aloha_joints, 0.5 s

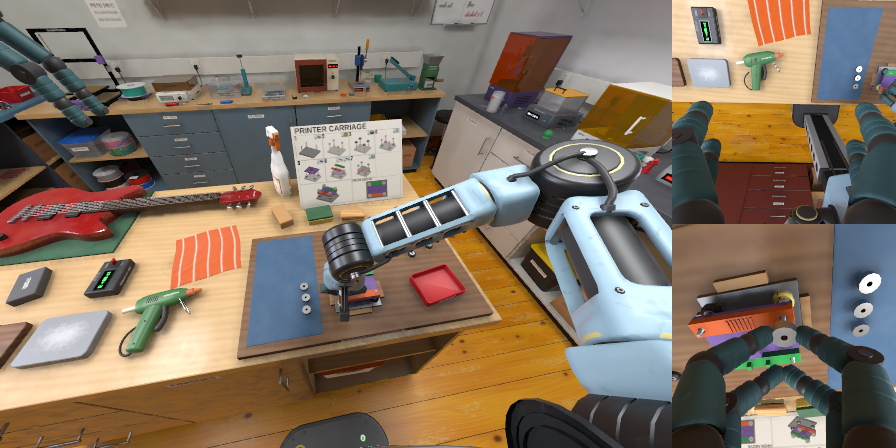R joints 102 31 -112 124 -108 75 -163, 403 -79 965, 29 -5 -96, 19 98 0, 14, tips 19 -15 130, 19 16 131, -19 5 127, -19 -7 128. L joints 153 30 -139 59 -42 111 -75, 476 303 1351, 0 0 -100, 0 -100 0, 112, tips 19 66 131, 19 -66 131, -19 -66 131, -19 66 131. Torso joints 746. Base. Head -10 45. Camera 133 -14 1448, 69 -12 -71, -17 -98 0
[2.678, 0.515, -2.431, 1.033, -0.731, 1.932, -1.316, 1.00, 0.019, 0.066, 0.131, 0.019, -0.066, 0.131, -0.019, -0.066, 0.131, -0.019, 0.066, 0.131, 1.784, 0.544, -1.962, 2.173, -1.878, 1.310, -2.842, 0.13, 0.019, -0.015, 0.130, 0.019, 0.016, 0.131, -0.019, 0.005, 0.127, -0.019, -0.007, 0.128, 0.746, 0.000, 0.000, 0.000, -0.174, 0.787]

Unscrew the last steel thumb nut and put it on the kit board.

[2.678, 0.513, -2.431, 1.030, -0.731, 1.934, -1.316, 1.00, 0.019, 0.066, 0.131, 0.019, -0.066, 0.131, -0.019, -0.066, 0.131, -0.019, 0.066, 0.131, 1.738, 0.244, -1.841, 1.891, -1.553, 1.588, -1.796, 0.00, 0.019, -0.002, 0.125, 0.019, -0.005, 0.121, -0.019, -0.006, 0.122, -0.019, 0.004, 0.122, 0.745, 0.000, 0.000, 0.000, -0.174, 0.787]
